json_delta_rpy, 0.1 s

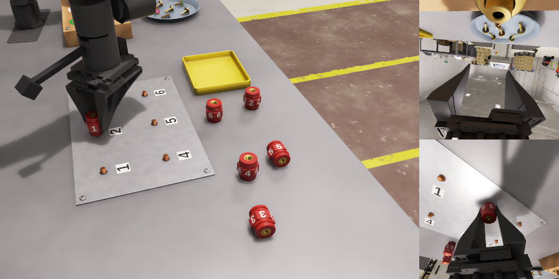R 268 -184 24, 0 1 -100, -83 55 0, 27. L 358 296 106, 89 -6 -46, 10 99 7, 75. Camera 395 -759 435, 8 78 -63, 99 -12 -2

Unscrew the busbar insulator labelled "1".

{"right": {"position": {"x": -0.3, "y": 0.1, "z": 0.0}, "rotation": {"roll": -0.1, "pitch": 0.1, "yaw": 11.3}, "grip": 0.32}}
